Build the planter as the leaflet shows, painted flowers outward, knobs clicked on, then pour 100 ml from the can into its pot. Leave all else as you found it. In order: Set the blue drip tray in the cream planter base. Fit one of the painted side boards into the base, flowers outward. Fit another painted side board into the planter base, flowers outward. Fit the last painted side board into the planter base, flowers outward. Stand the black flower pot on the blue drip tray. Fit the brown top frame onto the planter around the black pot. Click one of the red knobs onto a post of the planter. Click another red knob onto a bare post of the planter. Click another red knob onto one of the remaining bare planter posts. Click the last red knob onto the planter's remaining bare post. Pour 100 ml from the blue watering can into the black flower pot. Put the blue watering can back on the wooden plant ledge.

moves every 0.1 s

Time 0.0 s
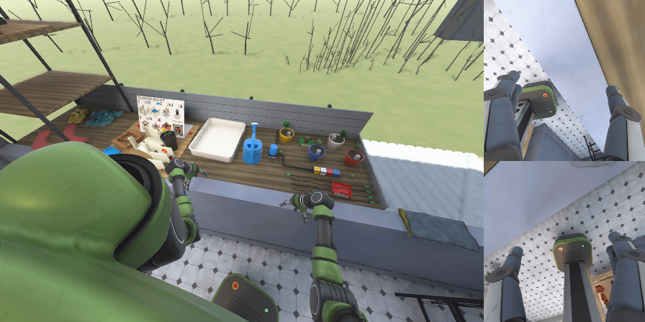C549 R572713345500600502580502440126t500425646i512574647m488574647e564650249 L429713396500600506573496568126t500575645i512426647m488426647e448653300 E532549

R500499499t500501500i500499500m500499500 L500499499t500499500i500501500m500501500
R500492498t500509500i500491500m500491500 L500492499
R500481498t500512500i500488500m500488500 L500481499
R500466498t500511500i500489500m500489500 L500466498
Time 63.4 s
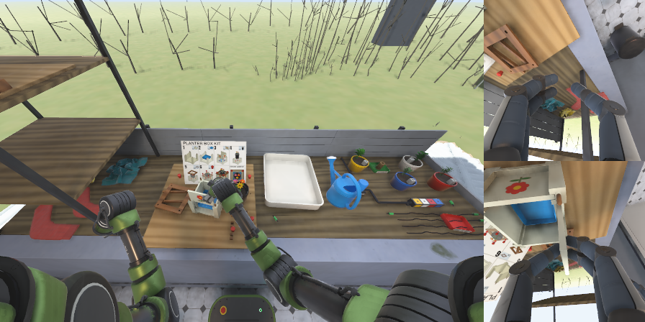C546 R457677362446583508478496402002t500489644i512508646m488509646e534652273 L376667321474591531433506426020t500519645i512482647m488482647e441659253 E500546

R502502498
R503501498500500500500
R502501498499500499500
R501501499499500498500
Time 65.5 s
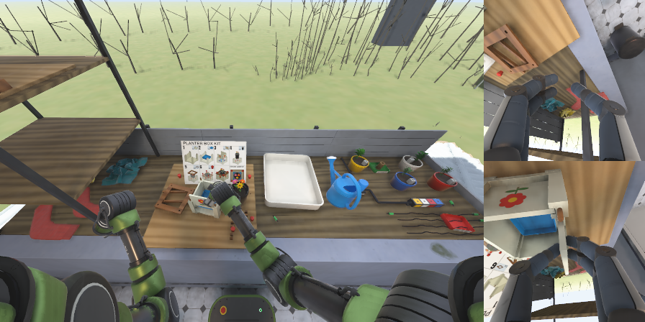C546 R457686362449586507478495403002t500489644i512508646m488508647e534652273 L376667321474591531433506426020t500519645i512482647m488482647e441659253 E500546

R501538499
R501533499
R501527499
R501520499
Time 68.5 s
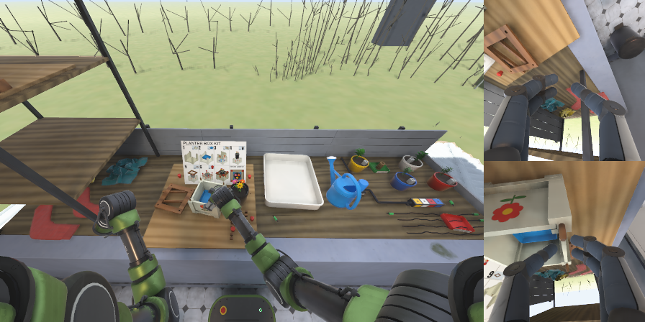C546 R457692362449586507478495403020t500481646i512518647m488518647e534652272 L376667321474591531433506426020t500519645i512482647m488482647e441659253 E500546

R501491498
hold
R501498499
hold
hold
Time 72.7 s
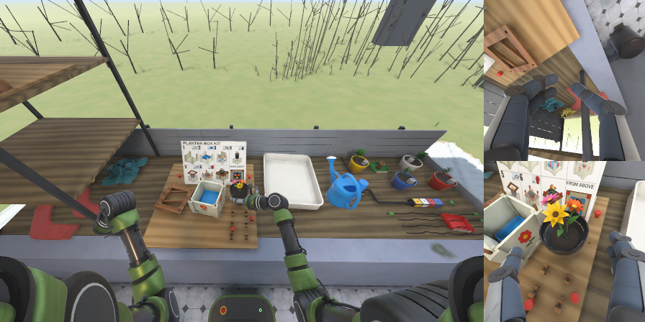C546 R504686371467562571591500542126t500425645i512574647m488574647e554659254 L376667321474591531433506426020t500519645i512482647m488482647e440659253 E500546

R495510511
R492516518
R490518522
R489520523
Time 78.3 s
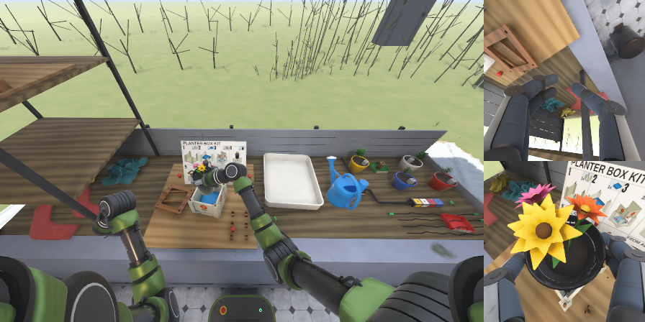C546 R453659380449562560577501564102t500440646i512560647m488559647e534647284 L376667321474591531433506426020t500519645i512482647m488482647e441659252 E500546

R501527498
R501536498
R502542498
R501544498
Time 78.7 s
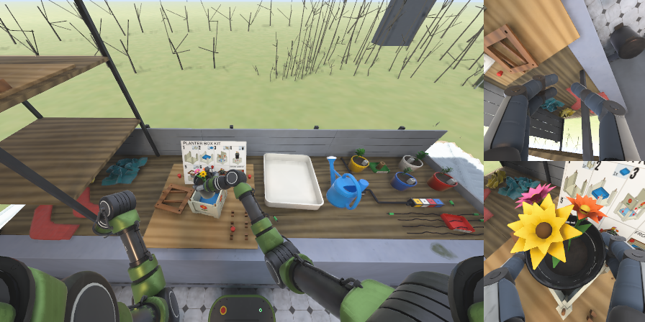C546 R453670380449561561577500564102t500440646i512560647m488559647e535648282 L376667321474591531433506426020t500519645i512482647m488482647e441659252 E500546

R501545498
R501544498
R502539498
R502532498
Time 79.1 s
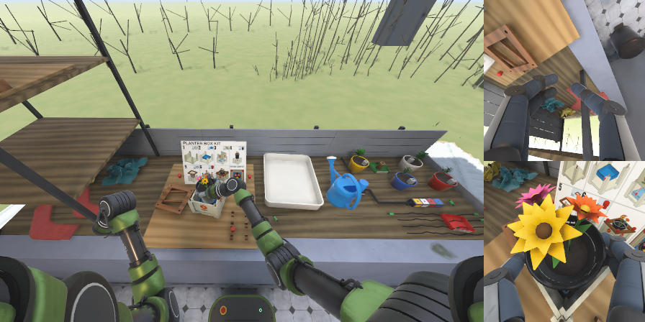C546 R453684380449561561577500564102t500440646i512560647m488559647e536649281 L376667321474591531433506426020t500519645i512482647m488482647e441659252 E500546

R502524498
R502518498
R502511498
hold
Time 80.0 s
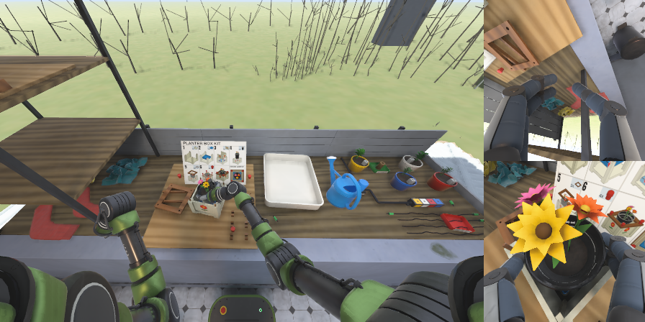C546 R453690380449561561577500564103t500439645i512560647m488559647e536649281 L376668322473590535436511424027t500523645i512479646m488479646e441659251 E500546

R504488495t500498500i500502500m500502500 L502525522537473493500
R510479488t500497500i500503500m500503500 L502528525542466489500
R516471480t500496500i500504500m500504500 L502529527543462486500
R523465472t500492500i500508500m500508500 L502528527542460482500i500499500
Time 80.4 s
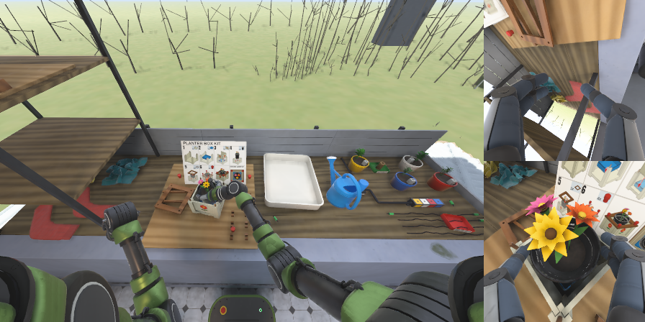C546 R455686378449561561577500564110t500436645i512563647m488563647e538650278 L376676331465573559464548420049t500534645i512467647m488468647e445659244 E500546

R527461468 L502528527539459479500
R525464471 L502527526536459476500
R523471476499501500500 L501525525532459475500
R524482481496503501500 L501524525529460473500
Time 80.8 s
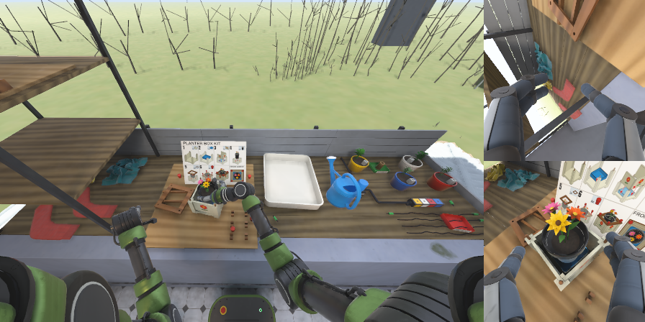C546 R462675369449561561577500564124t500429645i512570647m488570647e543654271 L375685340452557567511579440050t500534645i512467647m488468647e446659243 E500546

R532489483493507503500 L501523525527460472500
R546494480488513505500 L501522524524460470500
R561495475484519506500 L501521523522459468500
R572495471481523507500 L501520522520459466500
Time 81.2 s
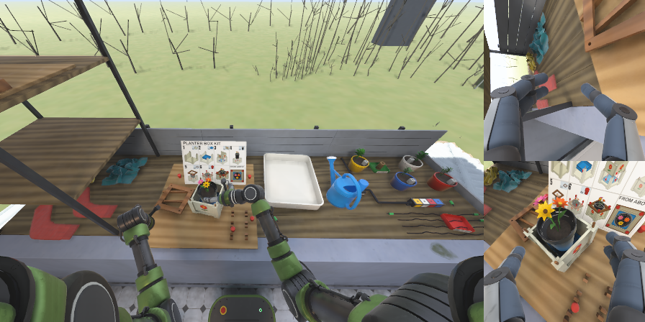C546 R474672363453565560583509555124t500429645i512570647m488570647e548657262 L375692348442556559555581477050t500534645i512467647m488468647e444659246 E500546

R578495469480526507500 L501520522519459465500
R580496468481527507500 L501519523516458463500
R581496468482529507500 L500519523514458462500
R581496468483530507500 L499519524512457460500
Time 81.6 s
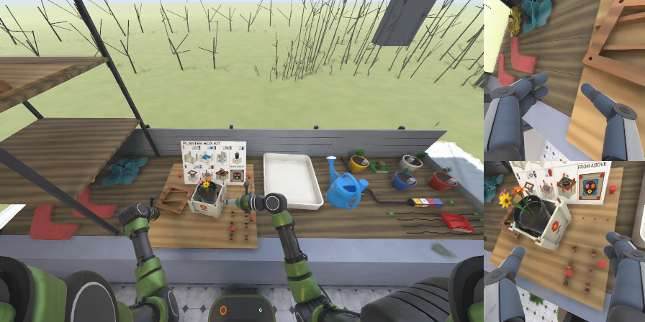C546 R498671354464574557593525526124t500429645i512570647m488570647e555659247 L375699355442569544581554522050t500534645i512467647m488468647e439659254 E500546

R581496469483531506500 L499519523510457458500
R581496468484531506500 L498518523508457456500
R581496468485532505500 L498518522506457455500
R581496468487532505500 L497518521503459455500
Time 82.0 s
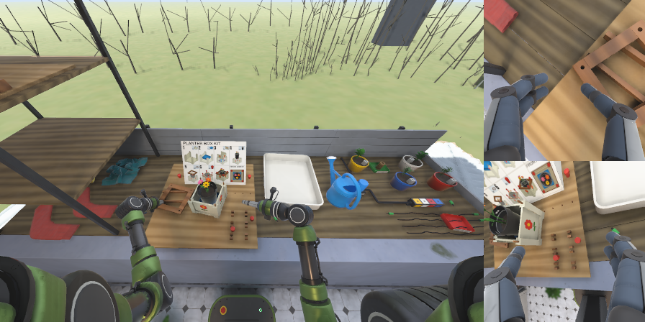C546 R524670345477582552594533490124t500429645i512570647m488570647e557659232 L375705362462588528576513563050t500534645i512467647m488468647e432656264 E500546

R581496468488533504500 L498518519501462457500
R582496468489533504500 L498519515499470466500
R582496468490534503500 L499520510499478476500
R582496468492534503500 L499515505499487486500
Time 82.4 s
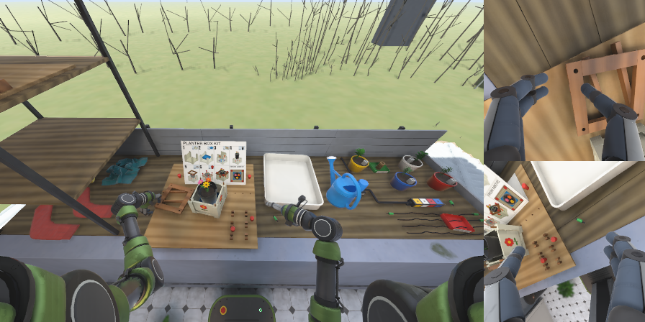C546 R546669336488587548585534459124t500429645i512570647m488570647e551657222 L375711367489597520551488585050t500534645i512467647m488468647e424652273 E500546

R582497468493535502500 L500509501
R583497468494535501500
R582497468495535501500
R580497470496534500500
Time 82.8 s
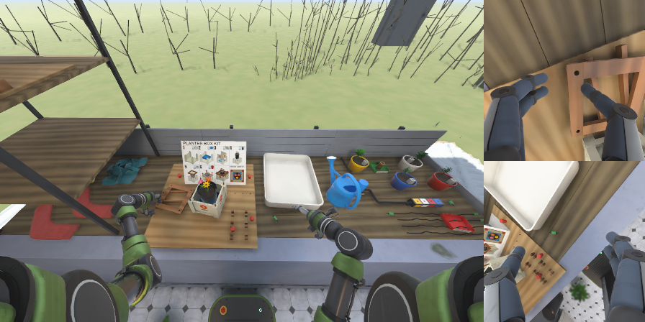C546 R574668326503590543560533427124t500429645i512570647m488570647e542655220 L375714368496598519543485589050t500534645i512467647m488468647e422651274 E500546

R575498472497532500500
R562499476498527500500
R548499481499520499500
R531499488500513499500
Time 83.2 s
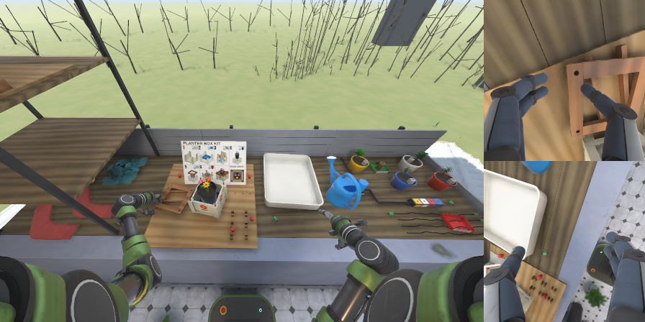C546 R594667318515591538534531411124t500429645i512570647m488570647e537655224 L375714368496598519543485589050t500534645i512467647m488468647e422651274 E500546

hold
hold
hold
hold
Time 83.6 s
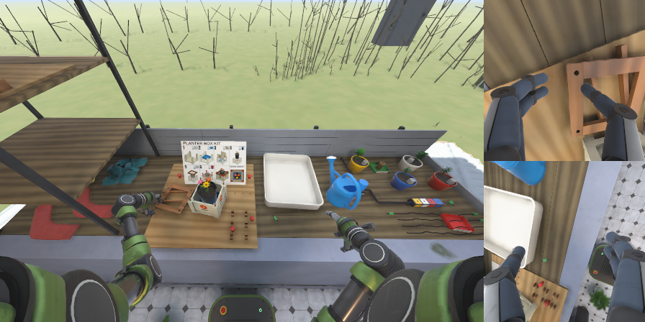C546 R598667317518591537529531410124t500429645i512570647m488570647e536655225 L375714368496598519543485589050t500534645i512467647m488468647e422651274 E500546

hold
hold
hold
L501499499
R501501499
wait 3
L501499499t500509500i500508500m500510500
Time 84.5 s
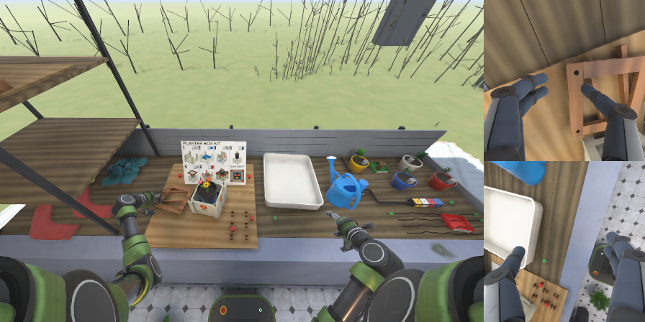C546 R598667317518591537529531410124t500429645i512570647m488570647e536655225 L375714368496598519543485589050t500534645i512467647m488468647e422651274 E500546

Lt500516500i500511501m500513500
Li500515498m500518496
Li500515497m500518495
Li500516496m500517494
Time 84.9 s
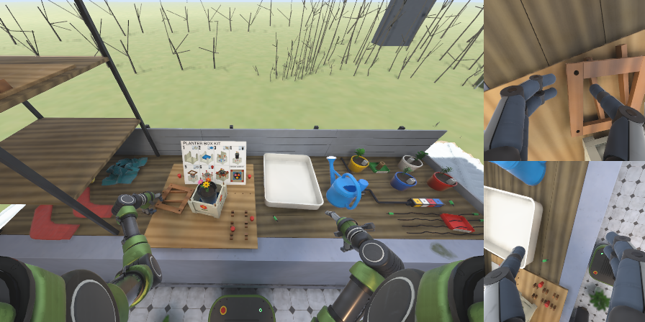C546 R598667317518591537529531410124t500429645i512570647m488570647e536655225 L375714368496598519543485589049t500549645i512481646m488484644e422651274 E500546

Li500514496m500514495
Li500513496m500513495
Li500511497m500510496
hold
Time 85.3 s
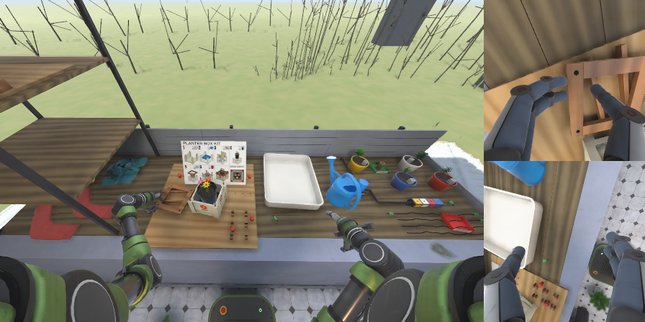C546 R598667317518591537529531410124t500429645i512570647m488570647e536655225 L375714368496598519543485589035t500550645i512496641m488500639e422651274 E500546

Lm500504499
hold
hold
hold
L501508499
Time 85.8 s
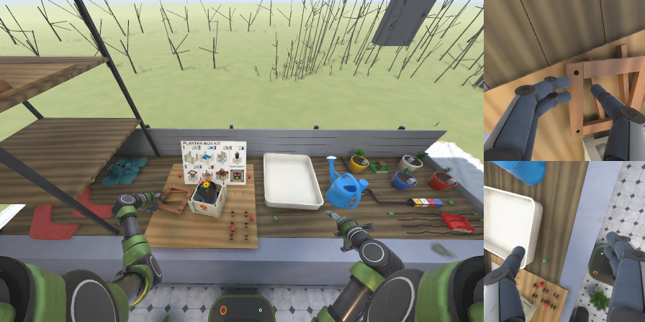C546 R598667317518591537529531410124t500429645i512570647m488570647e536655225 L375714368496598519543485589031t500550645i512500641m488504638e422651274 E500546

L502518499
L502524499
L502523499
L501516500
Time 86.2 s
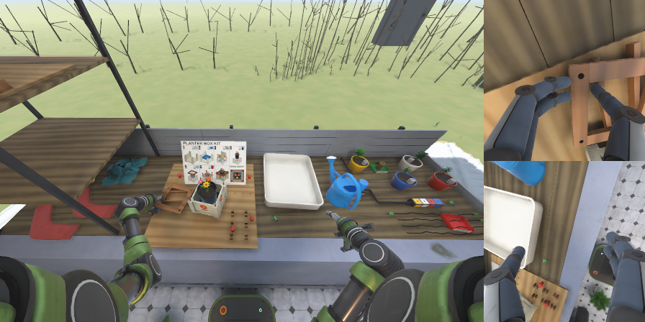C546 R598667317518591537529531410124t500429645i512570647m488570647e536655225 L375721368496598519543485589031t500550645i512500641m488504638e422651275 E500546

hold
hold
hold
hold
Lt500490500
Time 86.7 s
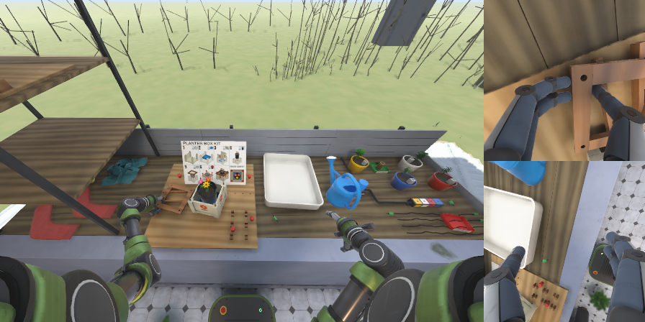C546 R598667317518591537529531410124t500429645i512570647m488570647e536655225 L375723368496598519543485589031t500550645i512500641m488504638e421650275 E500546

hold
Lt500490500
Lt500487500i500502499
Lt500484499i500504498m500502499
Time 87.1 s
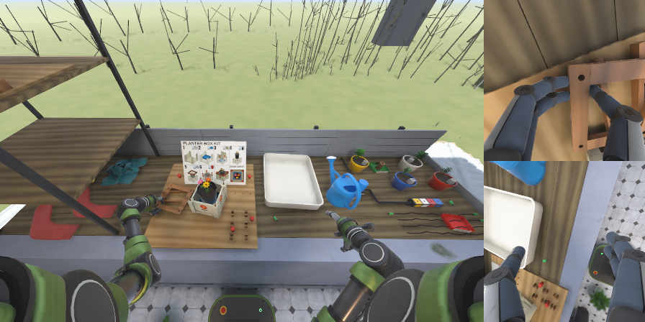C546 R598667317518591537529531410124t500429645i512570647m488570647e536655225 L375723368496598519543485589026t500543646i512498642m488502639e421650275 E500546

Lt500481498i500506497m500503498
Lt500481497i500508495m500506496
Lt500481496i500512493m500509494
Lt500481496i500515491m500512492
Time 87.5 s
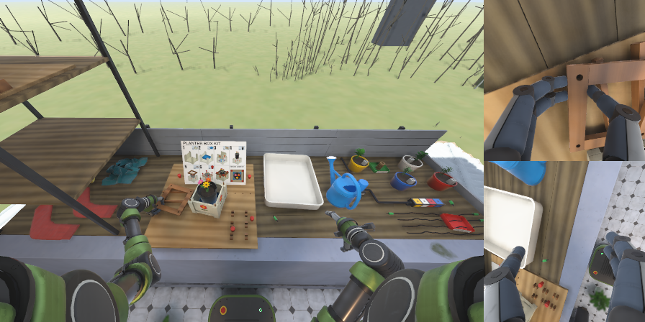C546 R598667317518591537529531410124t500429645i512570647m488570647e536655225 L375723368496598519543485589024t500540646i512497642m488500639e421650275 E500546

hold
hold
L501487498
L503474498
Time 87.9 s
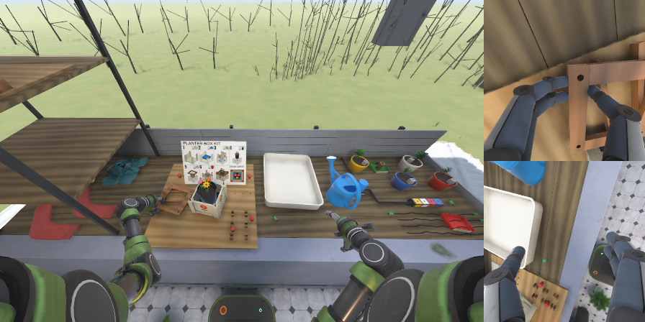C546 R598667317518591537529531410124t500429645i512570647m488570647e536655225 L375722368496598519543485589024t500541645i512498641m488501638e421650275 E500546

L507455498
L511440498t500499500i500503499m500503499
L516428497500499500500i500505500m500506499
L519421496500498500500t500497500i500506499m500508498
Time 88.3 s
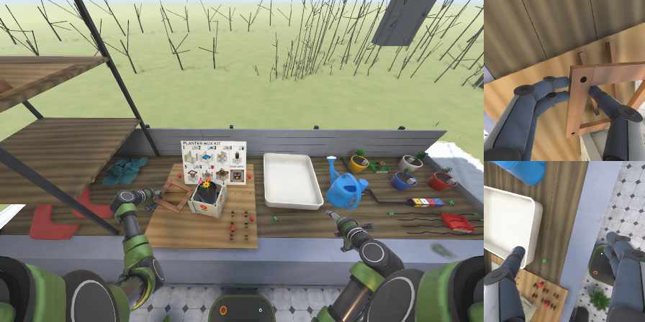C546 R598667317518591537529531410124t500429645i512570647m488570647e536655225 L378704368495598519543485589026t500544646i512500641m488502639e424652272 E500546

L521419496500498500500t500493500i500508499m500510497
L522418496500498500500t500489500m500511495
L522418496500498500500t500485500i500504499m500511493
R500499499 L524419496500498499500
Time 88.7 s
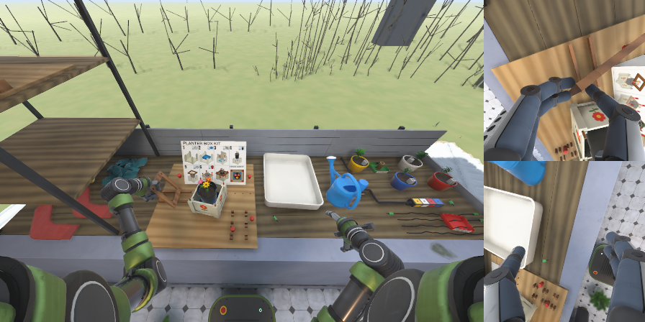C546 R598667317518591537529531409124t500429645i512570647m488570647e536655225 L385679367494598519541485590012t500536646i512506640m488508637e426653272 E500546

L530422495500498499500
L539428494500498499500t500507500i500494501m500493503
L553444493500498500500
L566461492500497500500m500492504
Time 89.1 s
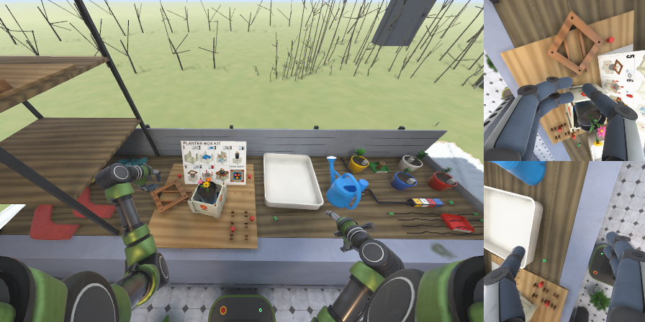C546 R598667317518591537529531409124t500429645i512570647m488570647e537655225 L397658366494598519539484591017t500538646i512502640m488506637e428652275 E500546

L576481491
L581495491
L578508491500498499500
L570517492
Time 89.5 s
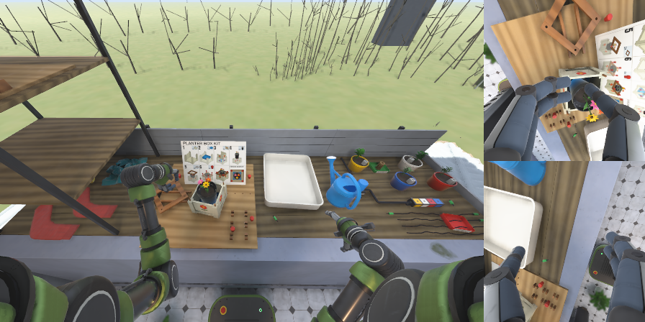C546 R598667317518591537529531409124t500429645i512570647m488570647e536655225 L421656363494598519536485592021t500540646i512501641m488504637e436655271 E500546

L553522493
L536522495500499500500
L520516496
L509509498
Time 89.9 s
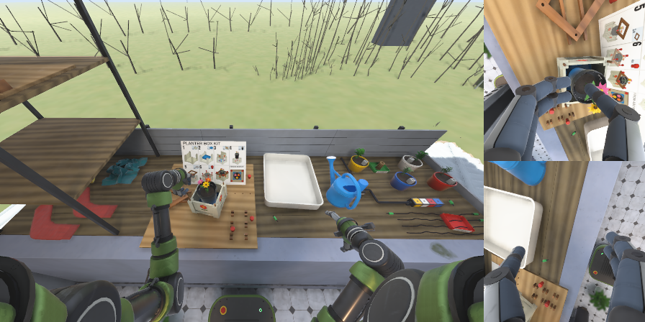C546 R598667317518591537529531410124t500429645i512570647m488570647e536655225 L432663362494598519535485592021t500540646i512501641m488504637e442657264 E500546

hold
hold
L500500499
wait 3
L491507498500499499500
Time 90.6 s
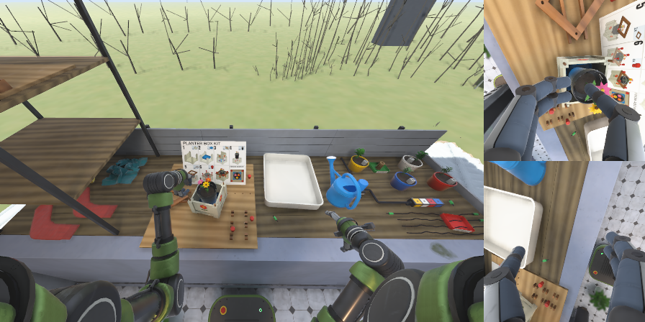C546 R598667317518591537529531410124t500429645i512570647m488570647e536655225 L433663362494598519535485592021t500540646i512501641m488504637e442657263 E500546

L481517498500498498500
L466530498499496498500
L454541499499494497500
L445549498499493497500
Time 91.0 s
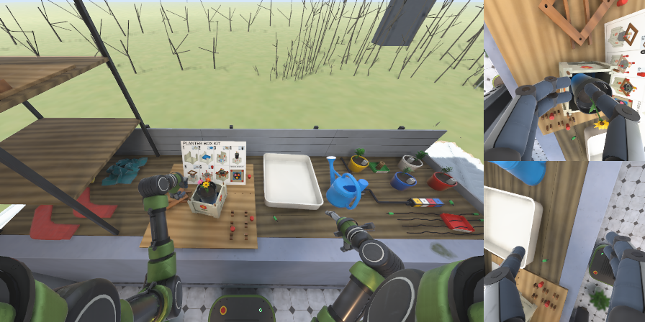C546 R598667317518591537529531410124t500429645i512570647m488570647e536655225 L425670362495598518532485594021t500540646i512501641m488504637e441658261 E500546

L441553498499492496500
L439555498499492496500
L438555498499491496500
L438555498498491497500
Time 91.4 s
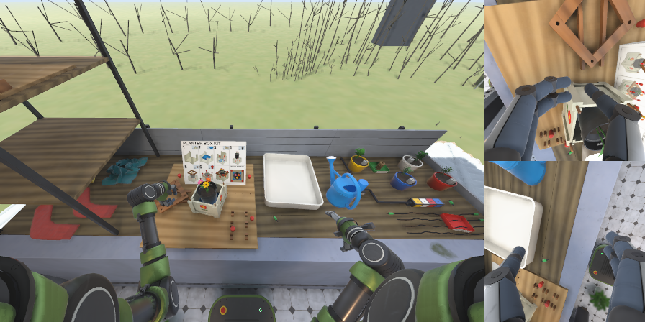C546 R598667317518591537529531410124t500429645i512570647m488570647e536655225 L406687362499599516523485596021t500540646i512501641m488504637e438658260 E500546

L439555498498492497500
L442554498498492497500
L447552498499493498500
L460544498499494498500
